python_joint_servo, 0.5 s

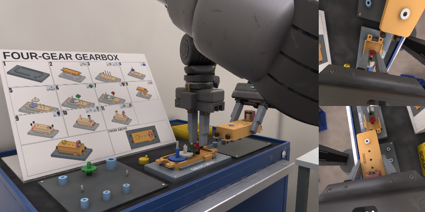R joints 97 16 -89 92 -62 26 63, 496 32 69, -22 53 -82, 92 39 0, 53. L joints 122 25 -116 119 -66 20 114, 462 179 56, 0 0 -100, -92 -39 0, 19. Torso joints 715. Camera -103 466 229, 94 -32 -15, -32 -95 0
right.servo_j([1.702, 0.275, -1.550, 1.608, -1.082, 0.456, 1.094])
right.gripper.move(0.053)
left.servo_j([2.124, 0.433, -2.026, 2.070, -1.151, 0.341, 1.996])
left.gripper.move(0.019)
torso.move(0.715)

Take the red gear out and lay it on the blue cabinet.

right.gripper.move(0.044)
left.servo_j([2.121, 0.431, -2.026, 2.070, -1.150, 0.337, 1.998])
left.gripper.move(0.000)
